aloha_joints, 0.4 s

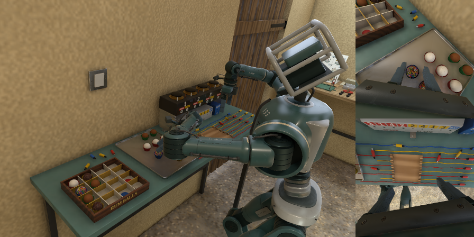R joints 96 72 -80 123 -80 103 -128, 357 -302 177, 0 -1 -100, 0 -100 1, 110. L joints 83 20 -98 102 42 -95 -70, 529 83 63, 61 28 -74, 43 -90 1, 44. Torso joints 378. Base. Camera 51 992 731, 36 -82 -45, -89 -45 10
[1.449, 0.347, -1.702, 1.772, 0.729, -1.664, -1.225, 0.40, 1.674, 1.262, -1.391, 2.146, -1.392, 1.794, -2.237, 1.00, 0.378, 0.000, 0.000, 0.000]

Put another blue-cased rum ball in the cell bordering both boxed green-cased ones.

[1.410, 0.341, -1.733, 1.748, 0.688, -1.636, -1.210, 0.46, 1.674, 1.262, -1.391, 2.146, -1.392, 1.794, -2.237, 1.00, 0.378, 0.000, 0.000, 0.000]
